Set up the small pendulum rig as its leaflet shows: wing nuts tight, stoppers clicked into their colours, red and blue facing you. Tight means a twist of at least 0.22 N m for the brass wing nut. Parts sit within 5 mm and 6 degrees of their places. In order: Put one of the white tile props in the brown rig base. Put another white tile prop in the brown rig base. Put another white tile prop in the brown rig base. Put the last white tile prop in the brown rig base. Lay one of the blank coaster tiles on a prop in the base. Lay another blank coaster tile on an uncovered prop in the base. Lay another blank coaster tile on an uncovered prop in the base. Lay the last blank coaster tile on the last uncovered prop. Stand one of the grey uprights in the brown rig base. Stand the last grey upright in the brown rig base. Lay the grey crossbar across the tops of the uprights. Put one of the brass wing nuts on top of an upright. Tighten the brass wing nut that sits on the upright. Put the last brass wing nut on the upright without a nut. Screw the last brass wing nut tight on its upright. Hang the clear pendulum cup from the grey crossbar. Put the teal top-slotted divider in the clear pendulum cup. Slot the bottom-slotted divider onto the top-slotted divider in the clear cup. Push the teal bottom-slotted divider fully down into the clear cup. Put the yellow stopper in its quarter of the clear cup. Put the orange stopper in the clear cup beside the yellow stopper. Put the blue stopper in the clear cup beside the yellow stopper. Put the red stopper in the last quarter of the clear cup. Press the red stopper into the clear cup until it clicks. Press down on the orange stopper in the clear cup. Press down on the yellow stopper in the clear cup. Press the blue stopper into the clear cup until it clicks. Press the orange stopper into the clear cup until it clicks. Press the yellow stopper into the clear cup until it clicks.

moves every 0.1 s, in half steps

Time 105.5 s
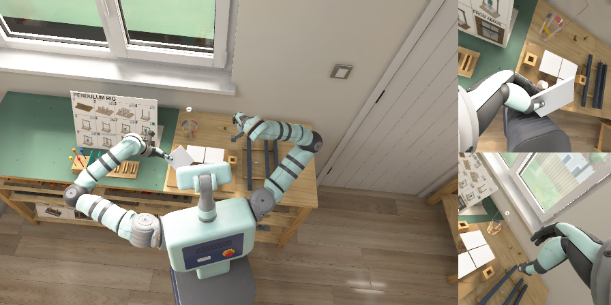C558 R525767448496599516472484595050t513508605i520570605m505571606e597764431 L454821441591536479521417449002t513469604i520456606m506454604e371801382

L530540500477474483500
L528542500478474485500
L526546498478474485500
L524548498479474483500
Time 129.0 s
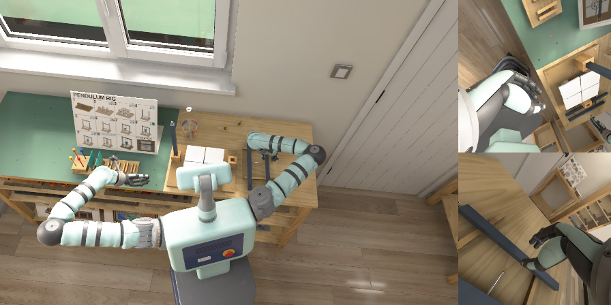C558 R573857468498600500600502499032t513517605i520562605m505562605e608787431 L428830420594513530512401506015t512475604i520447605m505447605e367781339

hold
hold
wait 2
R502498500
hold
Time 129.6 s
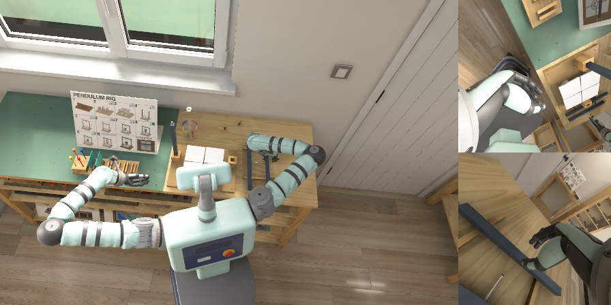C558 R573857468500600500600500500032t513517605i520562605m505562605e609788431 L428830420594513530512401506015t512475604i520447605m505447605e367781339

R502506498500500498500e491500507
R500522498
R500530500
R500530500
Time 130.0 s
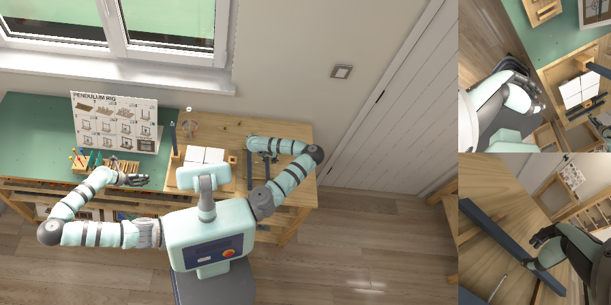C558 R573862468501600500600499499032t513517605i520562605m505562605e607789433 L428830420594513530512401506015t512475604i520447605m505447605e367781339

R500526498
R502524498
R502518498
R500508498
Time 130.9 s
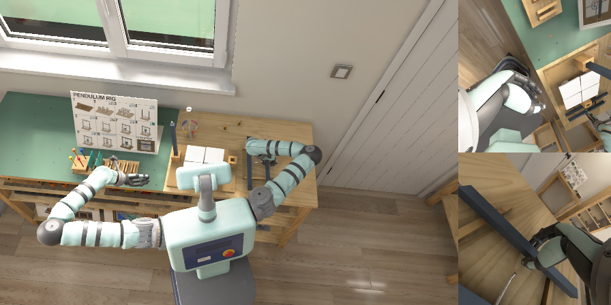C558 R573868468501600500600499500027t513519605i520559605m505560605e607793434 L428830420594513530512401506015t512475604i520447605m505447605e367781339

Rt500505500i500495500m500495500
Rt500505500i500495500m500495500
Rt500504500i500495500m500495500
Rt500505500i500495500m500495500
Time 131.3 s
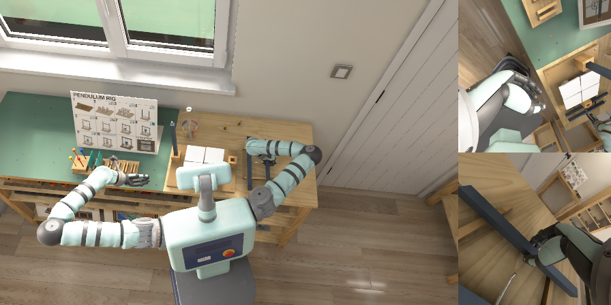C558 R573868468501600500600499500016t513525605i520553606m505554605e607793434 L428830420594513530512401506015t512475604i520447605m505447605e367781339

Rt500501500i500499500m500499500
Rt500506498i500498499m500499499
Rt501508497i499497498m500498498
Rt501509498i499495499m500496499
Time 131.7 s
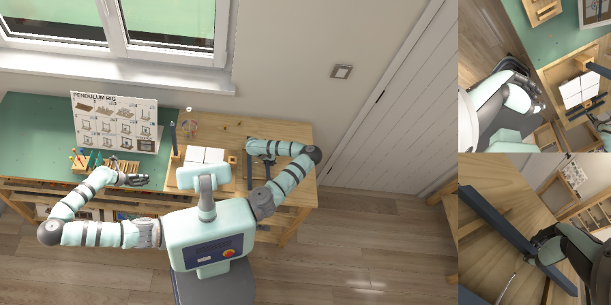C558 R573868468501600500600499500014t513526604i520553605m505553605e607793434 L428830420594513530512401506015t512475604i520447605m505447605e367781339

Rm500495499
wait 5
R500498498
R498498498
hold
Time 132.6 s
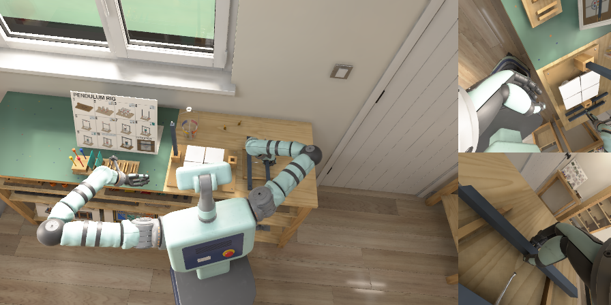C558 R573868468501600500600499500014t513526605i520552606m505552606e606793435 L428830420594513530512401506015t512475604i520447605m505447605e367781339

hold
hold
R502476498
R500450500
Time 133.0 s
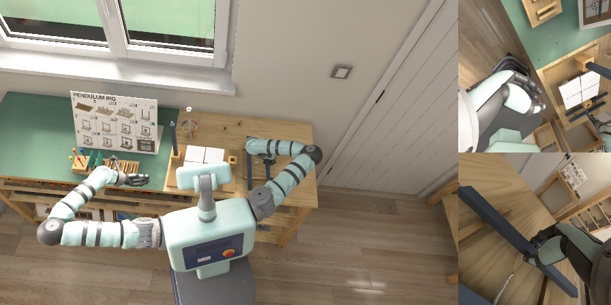C558 R573865468501600500600499500014t513526605i520552606m505552606e607792434 L428830420594513530512401506015t512475604i520447605m505447605e367781339

R493430507508500503500
R486416514517500506500
R479408519523500505500
R473406524525502506500
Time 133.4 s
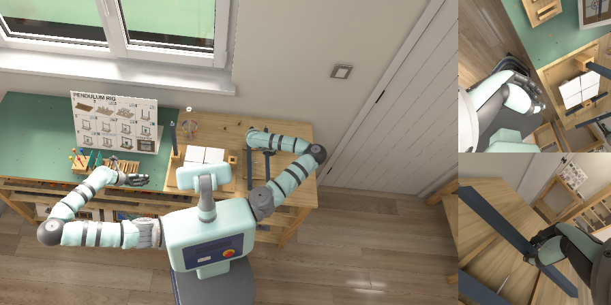C558 R569846472497599514600503500014t513526605i520552606m505552606e608784430 L428830420594513530512401506015t512475604i520447605m505447605e367781339

R466406527527504506500
R460408528531504504500
R453412525533504503500
R448416520535504501500
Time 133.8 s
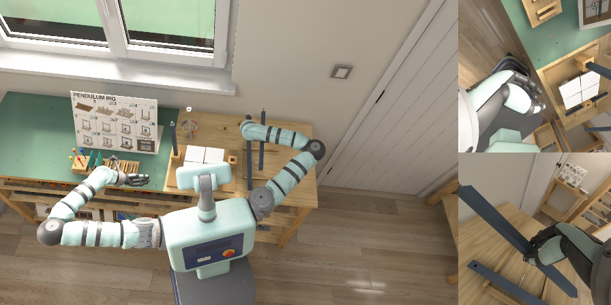C558 R560827479494593537600507498014t513526605i520552606m505552606e605778432 L428830420594513530512401506015t512475604i520447605m505447605e367781339

R445424512536504501500
R444434504536504501500e457458521
R445446498536504499500e450448517
R448456491538504498500e445442512
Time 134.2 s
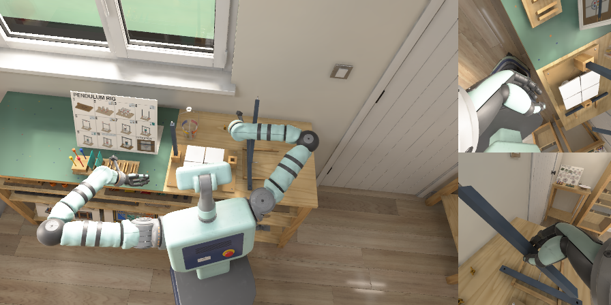C558 R547813481496579562600508497014t513526605i520552606m505552606e596768436 L428830420594513530512401506015t512475604i520447605m505447605e367781339

R451468485538504496500e439442511
R452476479536504497500e431444510
R454486474534504497500e423450511
R457494472536504497500e413454511
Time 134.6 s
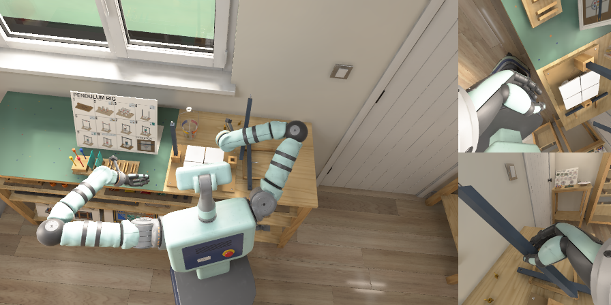C558 R537808477500558581600506496014t513526605i520552606m505552606e581756437 L428830420594513530512401506015t512475604i520447605m505447605e367781339

R463502469536504495500
R467508468536504495500
R471514468536504495500
R475518467536504495500
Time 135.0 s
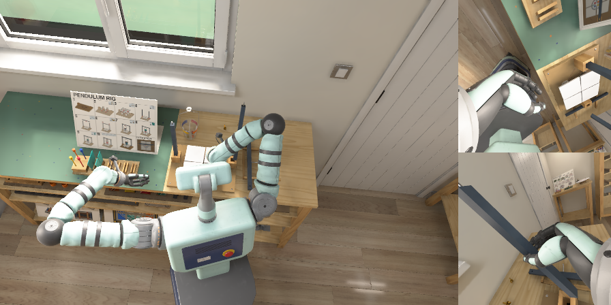C558 R529810471504533594600503494014t513526605i520552606m505552606e557746437 L428830420594513530512401506015t512475604i520447605m505447605e367781339

R481522468536504495500
R485526470536502495500
R490528473535502493500
R493528477531502493500
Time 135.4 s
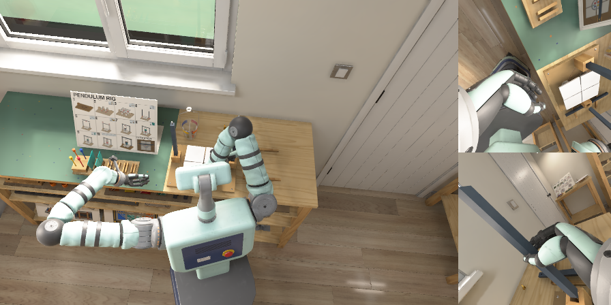C558 R526816465506505600600500494014t513526605i520552606m505552606e526748433 L428830420594513530512401506015t512475604i520447605m505447605e367781339

R496516486520502497500
R501504494 L504496497
hold
hold
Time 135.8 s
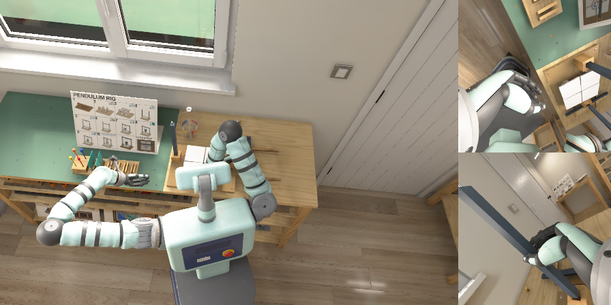C558 R526817464507500600600500493014t513526605i520552606m505552606e517751431 L428830420594513530512401506015t512475604i520447605m505447605e367781339

hold
hold
R504504499500502500500
R508512501500504502500
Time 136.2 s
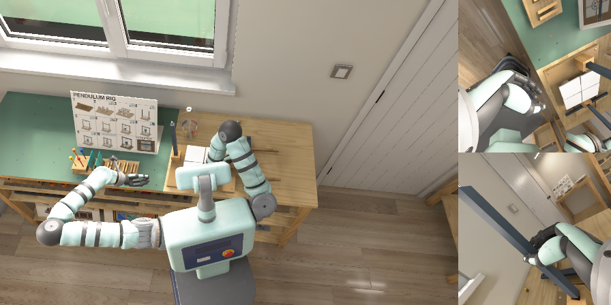C558 R526818464508500600600500492014t513526605i520552606m505552606e516752431 L428830420594513530512401506015t512475604i520447605m505447605e367781339

R506512501
R504512499
R504510497
R502508498e499514510
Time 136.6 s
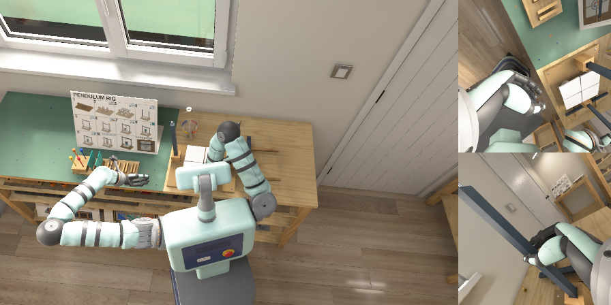C558 R526821464509500600600500491014t513526605i520552606m505552606e515754432 L428830420594513530512401506015t512475604i520447605m505447605e367781339

R502504498
hold
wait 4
R504498499
hold
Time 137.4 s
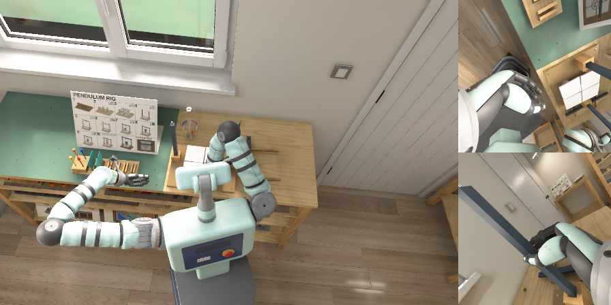C558 R527822464509500600600500491014t513526605i520552606m505552606e515755433 L428830420594513530512401506015t512475604i520447605m505447605e367781339

R504498497
hold
hold
R502510500
R504524499
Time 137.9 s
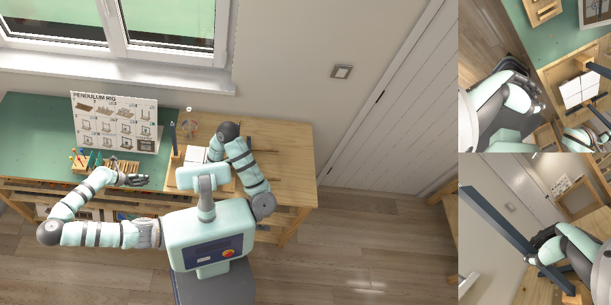C558 R527824464509500600600500491014t513526605i520552606m505552606e514757434 L428830420594513530512401506015t512475604i520447605m505447605e367781339

R504528497
R502528498
R502528498
R504526497
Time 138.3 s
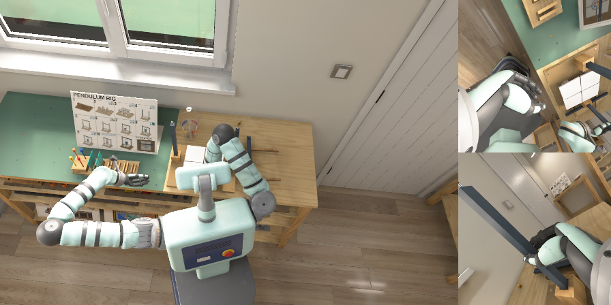C558 R527831464509500600600500491014t513526605i520552606m505552606e511763435 L428830420594513530512401506015t512475604i520447605m505447605e367781339

R504514497
Rt500506499i500497499m500497499
Rt500502500i500499500m500499500
R502498500t500499500i500501500m500501500
Ri500502500m500502500
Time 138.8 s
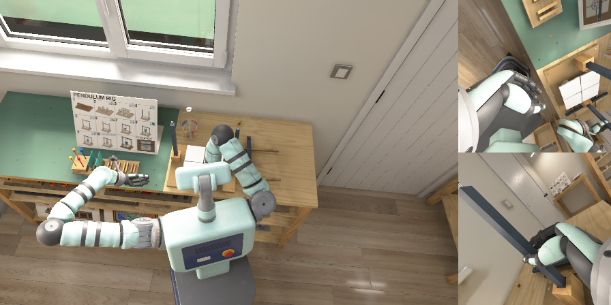C558 R527832464509500600600500491016t513524605i520553606m505553606e510765436 L428830420594513530512401506015t512475604i520447605m505447605e367781339

Rt500498500i500502500m500502500
Rt500498500i500503500m500503500
Rt500495500i500506500m500505500
Rt500493499i500508499m500507499
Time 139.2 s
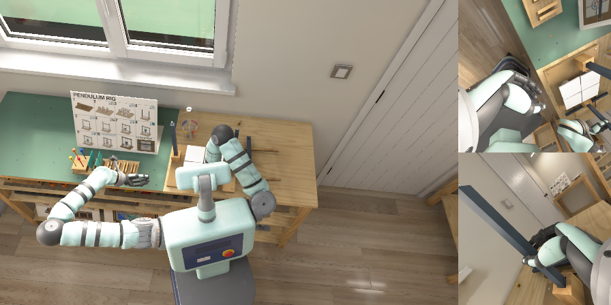C558 R527832464509500600600500491024t513521605i520558606m505558606e510765436 L428830420594513530512401506015t512475604i520447605m505447605e367781339

Rt500495499i500505499
hold
Rm500501500
hold
hold
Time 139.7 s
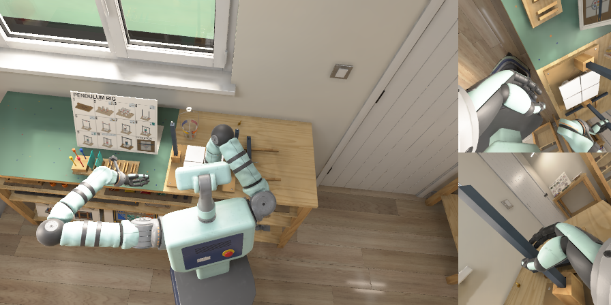C558 R527832464509500600600500491032t513517604i520562605m505562605e510765436 L428830420594513530512401506015t512475604i520447605m505447605e367781339

hold
Re512504512
Re519508517
R504498497e521512521
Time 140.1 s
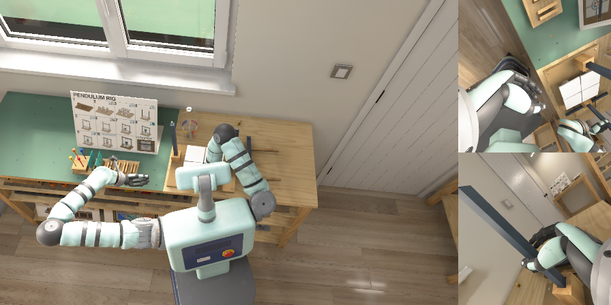C558 R527832464509500600600500491032t513517604i520562605m505562605e512766438 L428831420594513530512401506015t512475604i520447605m505447605e367781339

R501498480e503508508
R498496456t500499500i500502500m500501500
R495500452501508508500t500498500m500502500
R493498467503518518500
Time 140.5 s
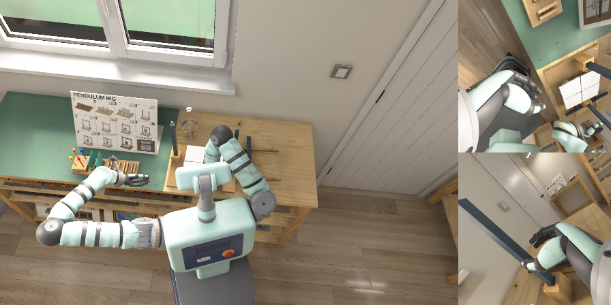C558 R526832456513500599599505487035t512516604i520563605m506563605e509766436 L428830420594513530512401506015t512475604i520447605m505447605e367781339

R493500483503522524500
R495502493502524528500
R495502493502524528500
R495500491504524528500
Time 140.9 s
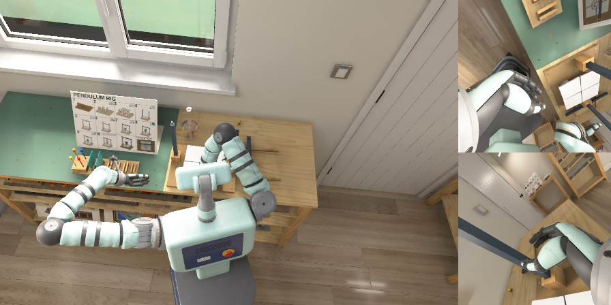C558 R525833454531502595592525470036t512515604i520564605m506564605e512763437 L428830420594513530512401506015t512475604i520447605m505447605e367781339

R494498489504524528500
R494498489502522528500
R496498488502522528500
R496496486502524528500e534490513
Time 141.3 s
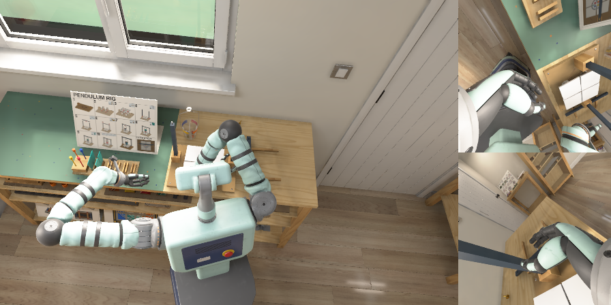C558 R523833451546509588578544455036t512515604i520564605m506564605e517760438 L428830420594513530512401506015t512475604i520447605m505447605e367781339

R496496484500524528500
R497498482502524528500
R497496482502524528500
R497496482502522528500
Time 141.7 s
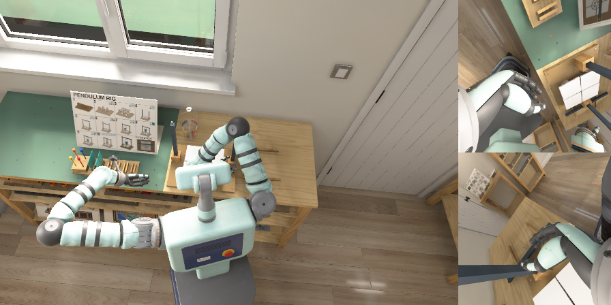C558 R522833447558520579557559443036t512515604i520564605m506564605e524757440 L428830420594513530512401506015t512475604i520447605m505447605e367781339

R499496482502522528500
R499496480500524528500
R499496480500524528500
R501498482500524528500
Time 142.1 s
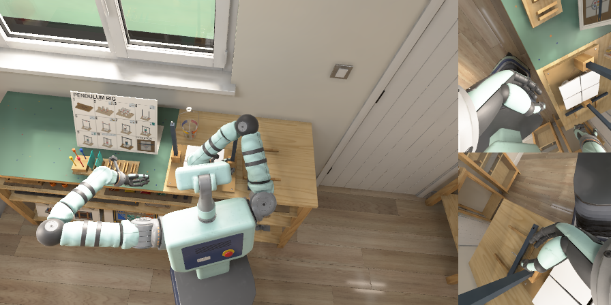C558 R522834443566533568532569436036t512515604i520564605m506564605e533755441 L428830420594513530512401506015t512475604i520447605m505447605e367781339

R503498481500524528500
R503498479500524528500
R503498481500524528500
R506498483500524528500
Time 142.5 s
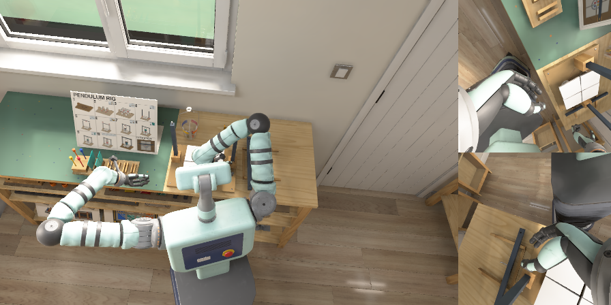C558 R522834439568547556504573432036t512515604i520564605m506564605e544753443 L428830420594513530512401506015t512475604i520447605m505447605e367781339

R508500483498522529500
R510502482498522529500
R510502484500524528500
R510502488500524528500
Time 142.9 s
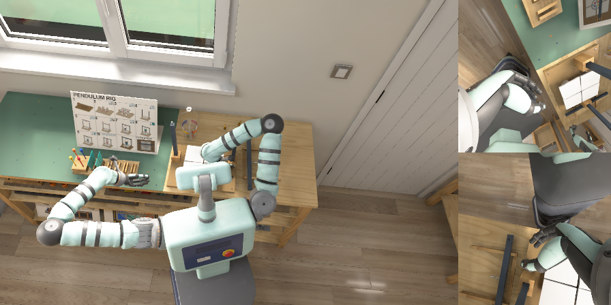C558 R524835435565562544477571434036t512515604i520564605m506564605e558754443 L428830420594513530512401506015t512475604i520447605m505447605e367781339

R515504490498524529500
R517506491498524529500
R517506493498524529500
R519508495498524529500
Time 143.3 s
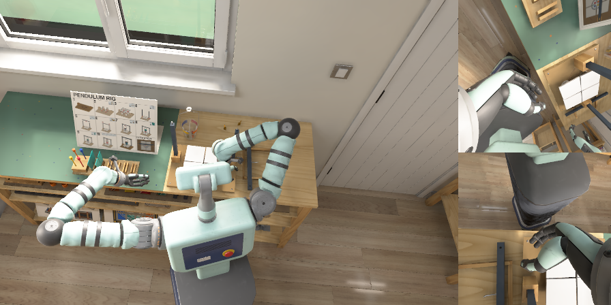C558 R527838433556576531450562439036t512515604i520564605m506564605e575757442 L428830420594513530512401506015t512475604i520447605m505447605e367781339

R522510501498524527500
R523512505498524527500
R525514508498524527500
R528516512498524527500
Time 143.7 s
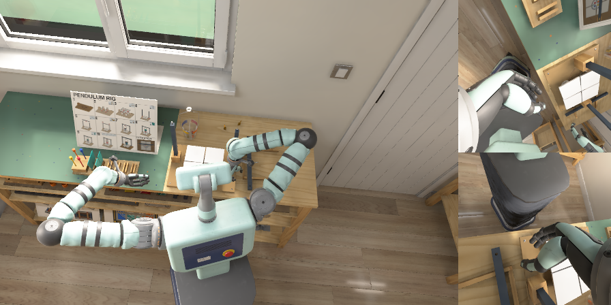C558 R531841435544587520428548450036t512515604i520564605m506564605e593765436 L428830420594513530512401506015t512475604i520447605m505447605e367781339

R533518517498524527500
R534520523500524526500
R535524529498524527500
R537526535498524527500
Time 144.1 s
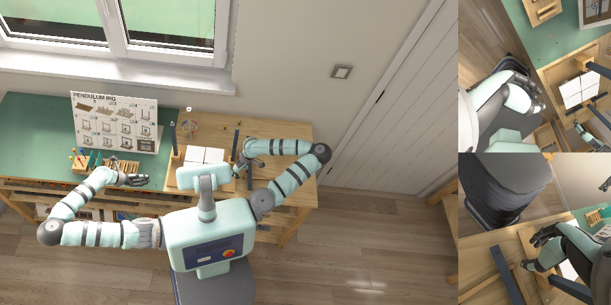C558 R538847440528595511412530464036t512515604i520564605m506564605e609774425 L428830420594513530512401506015t512475604i520447605m505447605e367781339

R541528545498526527500
R542530552498526525500
R543532560497526523500
R542532567497528523500
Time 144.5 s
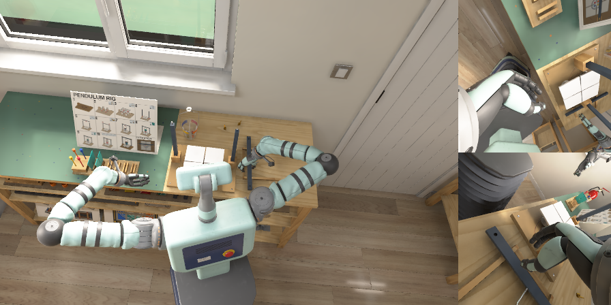C558 R547855453511599504402512483036t512515604i520564605m506564605e616779416 L428830420594513530512401506015t512475604i520447605m505447605e367781339

R532524570495530521500
R520514570494530517500
R509506547497522510500
R503500518499510504500
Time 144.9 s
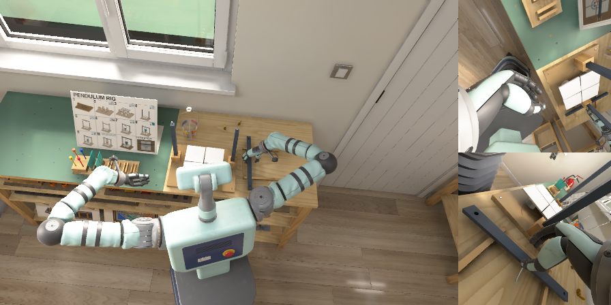C558 R550858465500600500400500501036t512515604i520564605m506564605e616781418 L428830420594514530512401506015t512475604i520447605m505447605e367781339

hold
hold
hold
hold
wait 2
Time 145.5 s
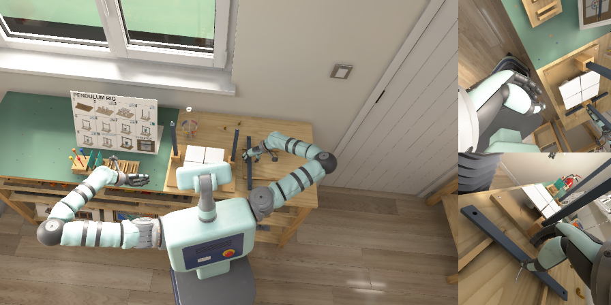C558 R550858465500600500400500501036t512515604i520564605m506564605e616781418 L428830420594513530512401506015t512475604i520447605m505447605e367781339

R497496496
R495496497
hold
hold
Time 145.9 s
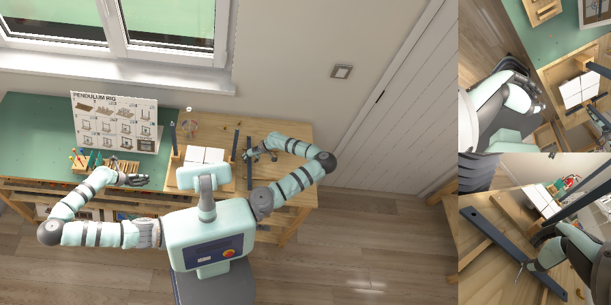C558 R550858465500600500400500501036t512515604i520564605m506564605e615781419 L428830420594513530512401506015t512475604i520447605m505447605e367781339

R500514498
R497528496
R497530496
R500528498502500502500
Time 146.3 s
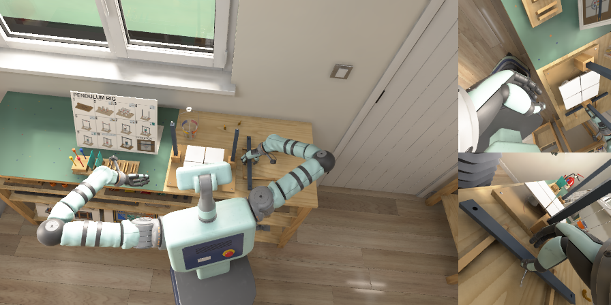C558 R549864465500600500400500501036t512515604i520564605m506564605e614782421 L428830420594513530512401506015t512475604i520447605m505447605e367781339

R500526498e488502518
R500522498e488502518
R500512500
hold
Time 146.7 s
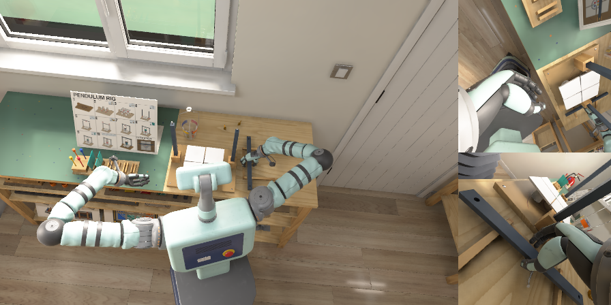C558 R549869465500600500400500501036t512515604i520564605m506564605e613783423 L428830420594513530512401506015t512475604i520447605m505447605e367781339

hold
Rt500503500i500498500m500497500
Rt500505500i500496500m500495500
Rt500505500i500496500
Rt500504500i500496500m500495500
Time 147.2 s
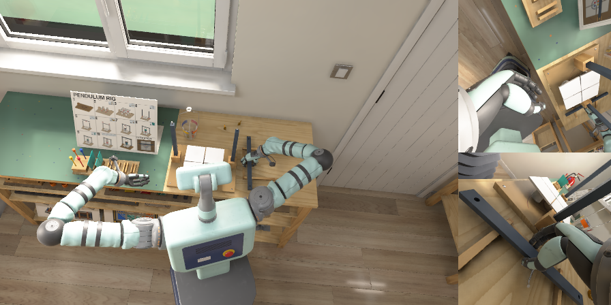C558 R549869465500600500400500501028t513519604i520560605m506560605e613783423 L428830420594513530512401506015t512475604i520447605m505447605e367781339

Rt500504500i500496500m500495500
Ri500496500m500495500
Rt500504500i500496500m500495500
Rt500502500i500496500m500497500
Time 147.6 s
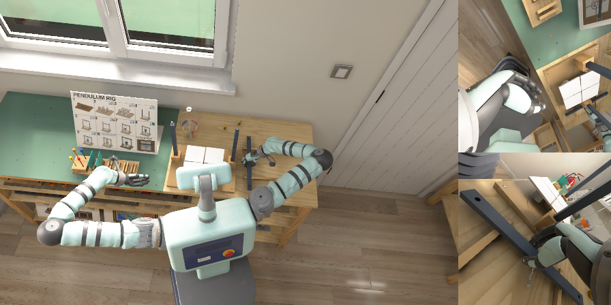C558 R549869465500600500400500501020t513522604i520555605m506555605e613783423 L428830420594513530512401506015t512475604i520447605m505447605e367781339

Rt500499500i500496500m500501500
Rt500502499i499500500m500498499
Rt501507499i499499500m500496499
Rt501510498i499498499m500495498
Ri500497499
Ri500496499m499495498
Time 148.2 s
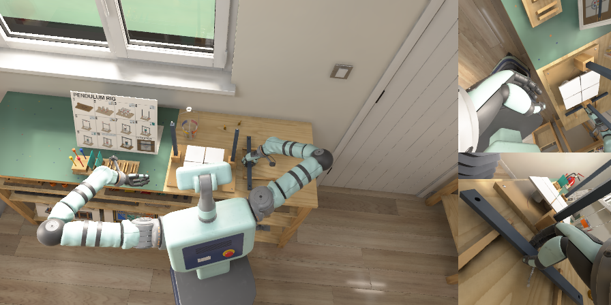C558 R549869465500600500400500501018t513523604i520554605m506554605e613783423 L428830420594513530512401506015t512475604i520447605m505447605e367781339

hold
hold
R500474498 L500484498506508511500
R501450496500502500500 L498468500514518524500
R509428491500510500500 L500462500516522528500
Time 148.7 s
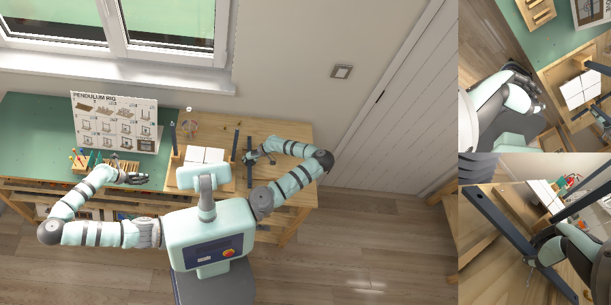C558 R549864465500600500400500502018t513523604i520554605m505554605e614781421 L428827420595521524521402500015t512475604i520447605m505447605e368781339

R514414486500520500500 L502462498514522526500
R514402484500528500500 L502460498514522526500
R512396486500530500500 L502460500516522526500
R507394491498530500500 L500460500516522526500
